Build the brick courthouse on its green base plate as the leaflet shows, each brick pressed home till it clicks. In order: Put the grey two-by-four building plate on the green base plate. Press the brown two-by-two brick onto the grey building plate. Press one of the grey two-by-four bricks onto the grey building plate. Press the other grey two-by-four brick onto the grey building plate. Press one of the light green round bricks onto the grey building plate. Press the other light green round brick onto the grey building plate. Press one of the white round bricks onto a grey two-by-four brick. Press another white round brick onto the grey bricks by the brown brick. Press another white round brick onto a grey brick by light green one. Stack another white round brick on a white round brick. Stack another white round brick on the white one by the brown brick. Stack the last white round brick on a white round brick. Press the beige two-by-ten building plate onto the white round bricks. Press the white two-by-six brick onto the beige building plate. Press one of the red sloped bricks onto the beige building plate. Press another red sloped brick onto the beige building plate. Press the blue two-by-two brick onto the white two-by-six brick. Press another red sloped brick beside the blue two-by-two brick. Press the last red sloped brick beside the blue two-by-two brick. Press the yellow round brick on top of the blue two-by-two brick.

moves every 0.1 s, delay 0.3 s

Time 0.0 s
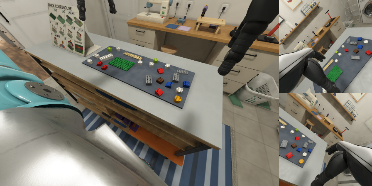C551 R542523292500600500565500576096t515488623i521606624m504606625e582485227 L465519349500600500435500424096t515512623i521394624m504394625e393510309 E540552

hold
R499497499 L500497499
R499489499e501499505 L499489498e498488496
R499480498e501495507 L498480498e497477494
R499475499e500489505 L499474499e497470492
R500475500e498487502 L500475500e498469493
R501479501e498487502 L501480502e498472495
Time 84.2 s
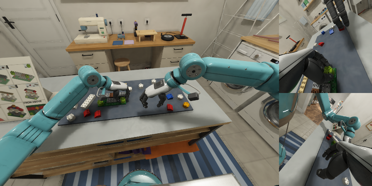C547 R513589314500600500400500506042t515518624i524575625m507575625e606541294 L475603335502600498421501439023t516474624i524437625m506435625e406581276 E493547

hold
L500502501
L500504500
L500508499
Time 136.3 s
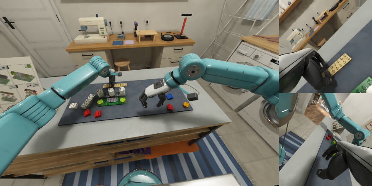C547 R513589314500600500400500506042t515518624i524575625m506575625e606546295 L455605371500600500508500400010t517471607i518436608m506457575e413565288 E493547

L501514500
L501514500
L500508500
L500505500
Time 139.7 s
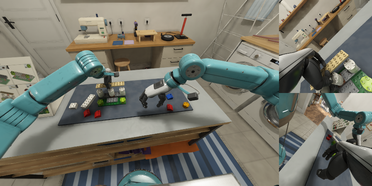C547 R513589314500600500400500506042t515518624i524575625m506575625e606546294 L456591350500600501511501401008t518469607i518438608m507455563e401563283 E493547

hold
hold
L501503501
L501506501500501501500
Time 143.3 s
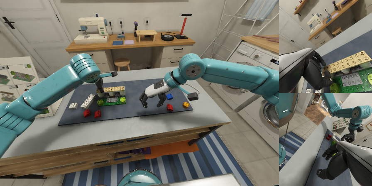C547 R513589314500600500400500506042t515518624i524575625m506575625e606546294 L446590342500600501546501411010t517471606i518436607m507456570e399565281 E493547

L469512490499467500500e490467502
L472515491499471500500e493478501
L478516493499476500500e497490500
L487516495500485500500e499498500
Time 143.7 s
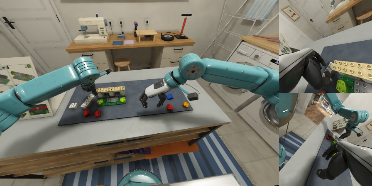C547 R513589314500600500400500506042t515518624i524575625m506575625e606546294 L433594338500600501583501444010t517471606i518436607m507456574e395557281 E493547

L495513498500493500500
L498509499
hold
hold
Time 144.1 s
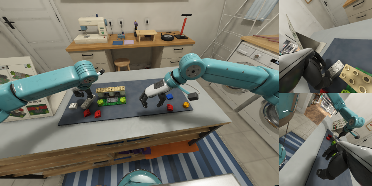C547 R513589314500600500400500506042t515518624i524575625m506575625e606546294 L424601334500600500597500477010t517471606i518436607m507456574e393550281 E493547

hold
hold
hold
L501500500
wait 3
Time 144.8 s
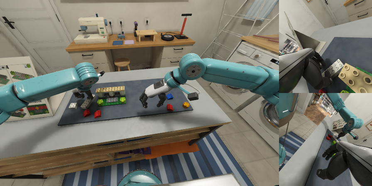C547 R513589314500600500400500506042t515518624i524575625m506575625e606546294 L423602334500600500597500478010t517471606i518436607m507456574e393551281 E493547

L500508501e500495501
L500515502500501499500e501493502
L500513502e501495501
L500508501e501496501
L500505500e500495501
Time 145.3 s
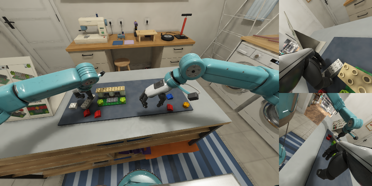C547 R513589314500600500400500506042t515518624i524575625m506575625e606546294 L424602334500600500597500477010t517471606i518436607m507456574e394551281 E493547

L500504500e500496501
L500502500
hold
hold
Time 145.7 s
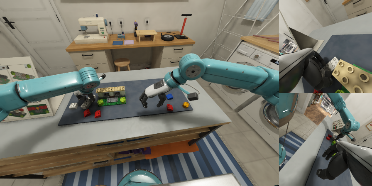C547 R513589314500600500400500506042t515518624i524575625m506575625e606546295 L424608335500600500597500477010t517471606i518436607m507456574e394549282 E493547

L500501500t500495500i500504501
hold
Li500499500
Lt501499499i501502499
Lt501496497i501505497m500500498
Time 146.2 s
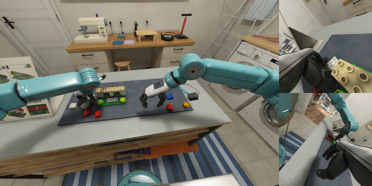C547 R513589314500600500400500506042t515518624i524575625m506575625e606546294 L424608335500600500597500477010t517471606i518436607m507456574e394548282 E493547

Lt501493496i501509496m500500497
Lm500500497
Lt501491496m500500497
Lm500500497
Lm500500497
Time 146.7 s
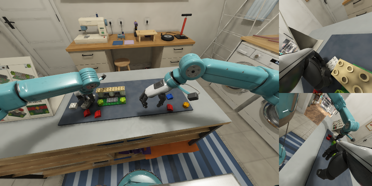C547 R513589314500600500400500506042t515518624i524575625m506575625e606546294 L424608335500600500597500477007t517469606i518437607m507456571e394548282 E493547

Lm500500497
L500499500
L500492500m500500497e500490501
L500482500t501493497i501507498m500500497e500480502
L500471501t501496498i501505499m500500497e500470502
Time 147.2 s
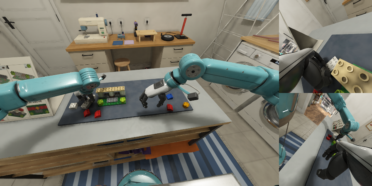C547 R513589314500600500400500506042t515518624i524575625m506575625e606546294 L424608335500600500597500477007t517469606i518437607m507456568e394548282 E493547

L501463501500501500500i501504499m500499498e500464501
L503455501500503500500e502456499
L507451502500507500500e505451497
L514453505499514500500e507456496
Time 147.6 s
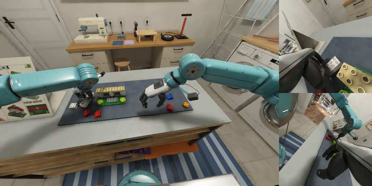C547 R513589314500600500400500506042t515518624i524575625m506575625e606546294 L424602335500600500597500477007t517469607i518437608m507456564e394541282 E493547

L522461507499522500500e507469497
L528476509500529500500e504483498
L530491510500533500500e500495499
L531503511500535500500
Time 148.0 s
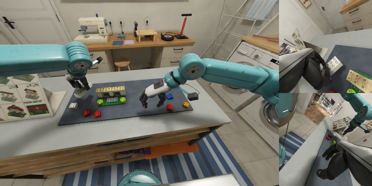C547 R513589314500600500400500506042t515518624i524575625m506575625e606546294 L426585336500600500595500469008t518469607i518437608m507455563e395522281 E493547

L532510511500534500500
L532515511500534500500t501495498i501505498
L531517510501533499500t501494497i501506497
L527518509501529499500t501493497
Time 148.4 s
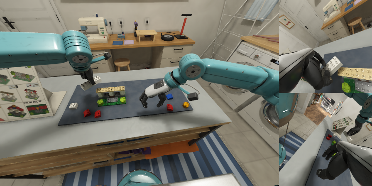C547 R513589314500600500400500506042t515518624i524575625m506575625e606546294 L439577340500600499570500428008t518469607i518437608m507455563e396519281 E493547

L522517507500524499500t501492496i501507496
L515514505500517499500t501491496i501508496
L509511503500511499500
L504507502t500492497m500500499
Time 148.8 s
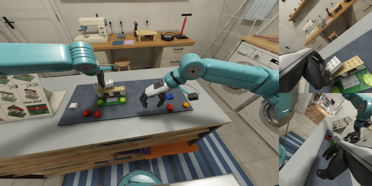C547 R513589314500600500400500506042t515518624i524575625m506575625e606546294 L451583344499600500530500405007t518469607i518437608m507455563e397524283 E493547

Lt500495498i501505498
L500500500501500500500t500496498i501504498
Lm500500501
L500500500
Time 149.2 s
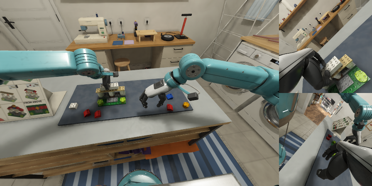C547 R513589314500600500400500506042t515518624i524575625m506575625e606546294 L456588346500600499512499401007t518469607i518437608m507455563e397527284 E493547

hold
L500502500500501500500
L499504500500502500500
L498505500500502500500
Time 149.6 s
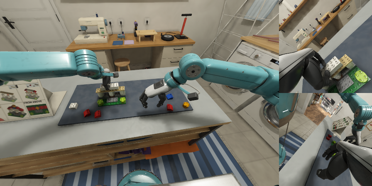C547 R513589314500600500400500506042t515518624i524575625m506575625e606546294 L456588346500600500512500401007t518469607i518437608m507455563e397527283 E493547

L499504499
L501502499
L502502500
hold
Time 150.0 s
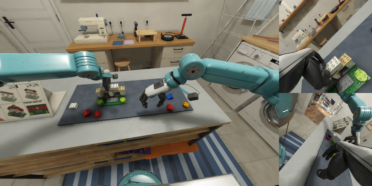C547 R513589314500600500400500506042t515518624i524575625m506575625e606546294 L456590346500600500510500400008t518469607i518437608m507455563e396528283 E493547

L500502501t501495498i501505498
Lt501494498i501506498
L500503501t501493497i501507497m500500499
L500506500t501492497
L500512499t501491496i502508496
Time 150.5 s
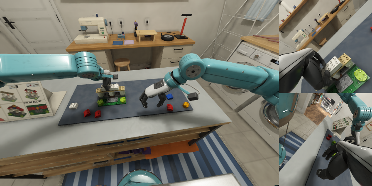C547 R513589314500600500400500506042t515518624i524575625m506575625e606546295 L456590346500600500510500400008t518469607i518438608m507455563e396528283 E493547

L500517499
L500523499t501490497
L500525499t501491497i501509497
hold
hold
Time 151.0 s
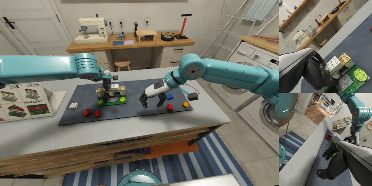C547 R513589314500600500400500506042t515518624i524575625m506575625e605546295 L456590346500600501510501401008t518469606i518437607m507455563e396529284 E493547

hold
R508502506500514500500t500498500i500502500m500502500 L500512500498500500500e501500501
R517504509500528500500 L500503500499500500500t501493499i501507499
R521505510500535500500 L500500500t500498499i500503499
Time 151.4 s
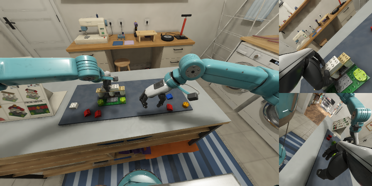C547 R513589315500600500400500506042t515518624i524575625m506575625e605546295 L456591346500600502510502401008t517469604i518436606m507455563e396530284 E493547

R521505508500536500500 L500499500t500500499i500499499
R520506507500535500500e513499487 L500495500501500500500t500502499i500498499
R520507507500535500500e508499491 L499491500
R520507508500535500500 L493491497500500500500
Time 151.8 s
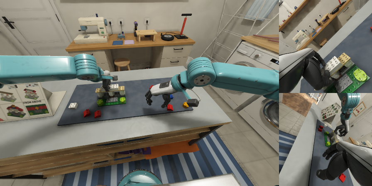C547 R520590317500600500410500543046t515516624i524577625m506577625e611545290 L456590345500600502510502401008t517469606i518437607m507455563e396528283 E493547

R520507508500536500500 L484493494499501500500t500502501i500499501m500501505
R520507509500536500500 L475492491499502500500m500502507
R520508508500535500500 L468490488500502500500m500501509
R520509507500535500500 L462487485500503500500t500501501i500499501
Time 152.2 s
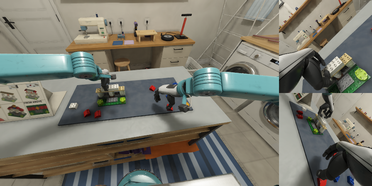C547 R527593320500600500437500578046t515516624i524577625m506577625e615546286 L455588345500600502510502401010t517471605i518435606m507455563e394527282 E493547

R519509507500533499500e492506509 L457484483499503500500m500499504e468495463
R514510506499526499500e491504509 L455483482499503500500m500500502e470496460
R510510504499517499500 L454483482499503501500m500500502e473498460
R505507501500509500500 L454483482499503501500
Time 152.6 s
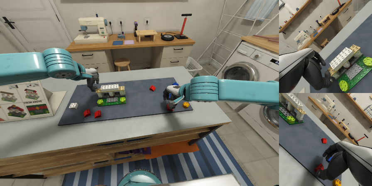C547 R537597323499600500490500599046t515516624i524577625m506577625e613549287 L440583339501600502506502400012t517472606i518434607m507457572e384527272 E493547

L455484482499503500500
L455484482499503500500
L454485482499503500500
L454485483499503500500
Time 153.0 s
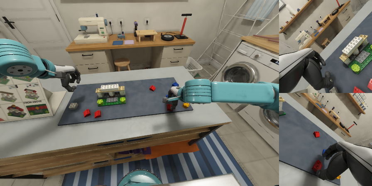C547 R541600325500600500511500599046t515516624i524577625m506577625e611551289 L423577332500600501502501400012t517473606i518434608m507457574e372526255 E493547

L456488483499503501500
L463494485499503501500
L472500489
L484502494500501500500
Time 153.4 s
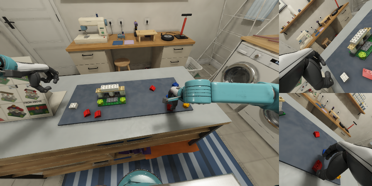C547 R541600325500600500512500599046t515516624i524577625m506577625e611551289 L402569324501600501497501400012t517473606i518434608m507457574e365530238 E493547

hold
hold
hold
R500506500
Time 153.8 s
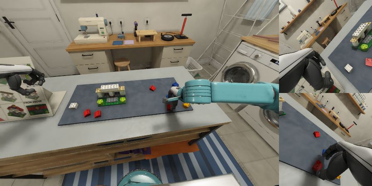C547 R541600325500600500512500599046t515516624i524577625m506577625e611551289 L392569320500600500494500400012t517473606i518434608m507457574e364533229 E493547

R499513500500499499500t500503500i500498500m500498500
R499518500t500505500i500496500m500496500
R500519500m500496500
R500513500t500504500i500496500m500496500
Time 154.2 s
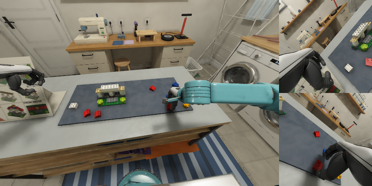C547 R541600325500600500512500599046t515516624i524577625m506577625e611551289 L392569320500600500494500400012t517473606i518434608m507457574e364533229 E493547

R500507500t500503500i500496500m500496500
R500502500t500503500i500496500m500496500
Ri500496500m500496500
Rt500503500i500496500m500496500
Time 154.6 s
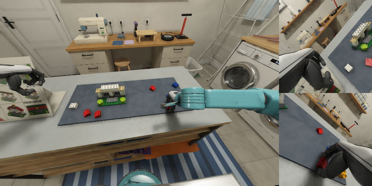C547 R541607325501600500511500599037t515521624i524573625m506573625e610555288 L392569320500600500495500400012t517473606i518434608m507457574e364533229 E493547

Rt500503500i500496500m500496500
Rt500498500i500496500m500496500
R496499501t501508499m500497499
R488497504500499500500t501518496i499494498m500493497
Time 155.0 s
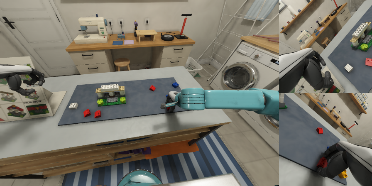C547 R541608325501600500511500599029t515523624i524568625m506568625e610555288 L392569320500600500495500400012t517473606i518434608m507457574e364533229 E493547

R478493508500498500500t503527492i499491497m500491496
R469489510500496500500t502525492i498490497m499490496e475497522
R462486513500496500500t502525492i498487496m499487495e468495525
R457484515500496500500e462495526
R453482516500495501500e459495524 L500500500
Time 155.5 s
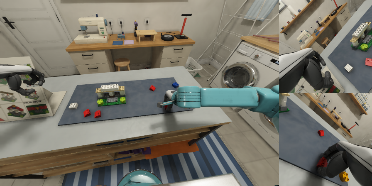C547 R536606326500600500510500600026t515525624i524567625m507567625e606555292 L392569320500600500495500400012t517473606i518434608m507457574e364533229 E493547

R452482516501494501500e458494521
R453481516501495500500e458492519
R453481516500495500500e457490516
R452481517500495501500e457490512
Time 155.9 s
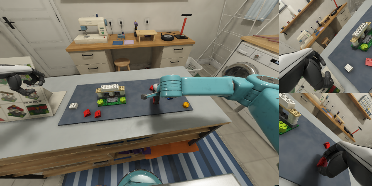C547 R521601331501600500504500600026t515526624i523567625m506566625e591553303 L392569320500600500495500400012t517473606i518434608m507457574e364533229 E493547

R452481516501495501500e457489509
R454483515501495500500e458489507
R454484516501495500500e458489504
R459488515500495501500
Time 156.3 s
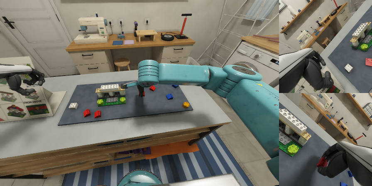C547 R501593338501600499497501600026t515526624i523567625m506566625e573549309 L392569320500600500495500400012t517473606i518434608m507457574e364533229 E493547

R466492511500496501500
R477499508501497501500
R487506505
R495509502
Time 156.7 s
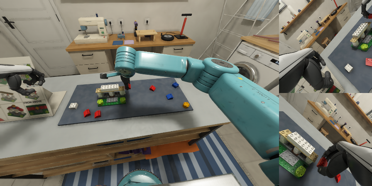C547 R480586346500600500489501599026t515526624i523567625m506566625e555545311 L392569320500600500495500400012t517473606i518434608m507457574e364533229 E493547

R498505501
hold
R500500500
hold
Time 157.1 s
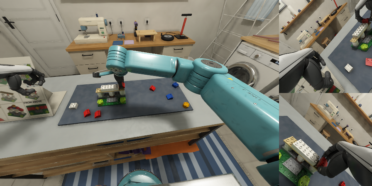C547 R473587348500600500486500599026t515526624i523567625m506566625e549546311 L392569320500600500495500400012t517473606i518434608m507457574e364533229 E493547

R500501500
R499504500500498500500
R498506499499497500500
R498505500
R497503500
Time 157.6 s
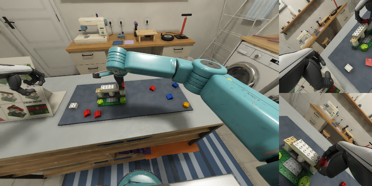C547 R472587348500600500486500599026t515526624i523567625m506566625e549546311 L392569320500600500495500400012t517473606i518434608m507457574e364533229 E493547

R498502499
R500501498t501525492
R501501499
R501501500
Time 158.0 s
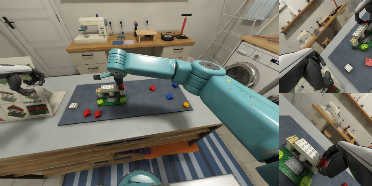C547 R472589348500600499483500599026t515526624i523567625m506566625e548547310 L392569320500600500495500400012t517473606i518434608m507457574e364533229 E493547

R501502501
R500504501
R500508500
R500513499
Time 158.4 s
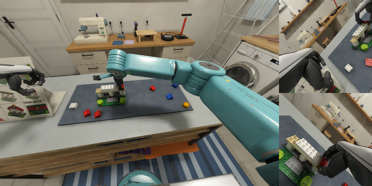C547 R472589348499600500483500599026t515526624i523567625m506566625e548547310 L392569320500600500495500400012t517473606i518434608m507457574e364533229 E493547

R501513499
hold
hold
Lt500501501i499498502
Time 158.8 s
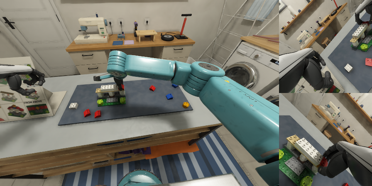C547 R471591348499600500484500599025t515526624i523567625m506566624e548548311 L392569320500600500495500400012t517473606i518434608m507457574e363533230 E493547

Lt501506509i499491511m499499512
Lt500519517i501476517m498486535
Lt499531516i503467514m499463547
Lt500530508i505474505m501442537
Lt498521501i506488500m502456517
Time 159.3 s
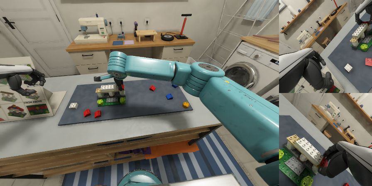C547 R471591348499600500484500599025t515526624i523567625m506566624e548548311 L392569320500600500495500400015t518474609i517431612m506457577e363533230 E493547

Lt498510498i504495499m501473502
Lt498505499m500488499
hold
hold
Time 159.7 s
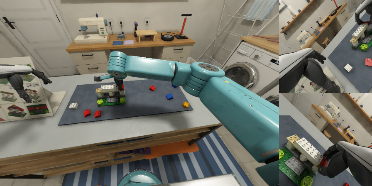C547 R471591348499600500484500599025t515526624i523567625m506566624e548548311 L392569320500600500495500400094t517510624i522399626m506403626e363533230 E493547

hold
hold
R500506500 L512508500500495500500t500492501i500502500m500503500
R500503500t502519495i499491498m500491497 L525518498499489500500t500487501i500508500m500509500
R500502500500500500500t500507498i500497499m500497499 L535526497499485500500t500484501i501511500m500512500
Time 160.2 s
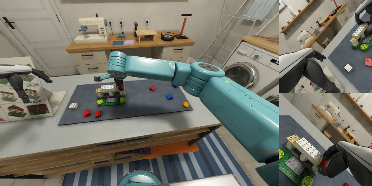C547 R471591348499600500484500599025t515526624i523567625m506566624e548548311 L392569320500600500495500400096t515513623i523396625m506394625e363533230 E493547

R500501500t500499500i500501500m500501500 L539530497500483500500t500487500m500512500e503494524
Rt500499500i500501500m500501500 L540533496500482500500t500487500i500509499m500512500e507493530
R500499500t500498500i500502500m500502500 L540532496501482500500t500487500i500512500m500512500e510495538
R501492500t500498500i500502500m500502500e501492501 L539533495500483500500t500494500i500513500m500512500e514498544
